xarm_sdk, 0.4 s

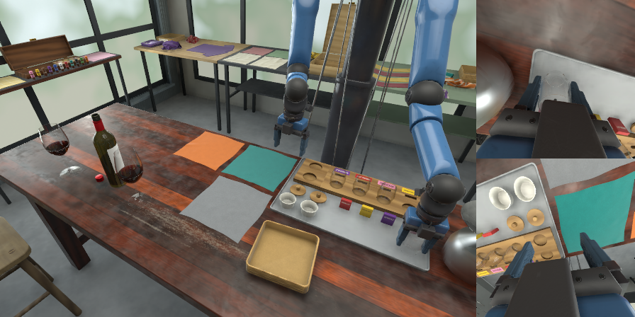R 459 -43 175, 0 0 -100, 0 -100 0, 94. L 525 418 39, 0 0 -100, 20 -98 0, 57. Base. Camera 1229 299 724, -65 -49 -59, -59 80 -1
right.set_servo_cartesian([458.8, -42.7, 175.1, 180.0, 0.0, 0.0])
right.set_gripper_position(850)
left.set_servo_cartesian([525.1, 417.6, 39.2, 179.9, 0.0, 11.8])
left.set_gripper_position(512)
base.move(0.0, 0.0, 0.0)

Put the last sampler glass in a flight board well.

right.set_servo_cartesian([458.9, -42.7, 175.1, 180.0, 0.0, 0.0])
left.set_servo_cartesian([524.8, 416.2, 69.4, 180.0, 0.0, 11.8])
left.set_gripper_position(467)
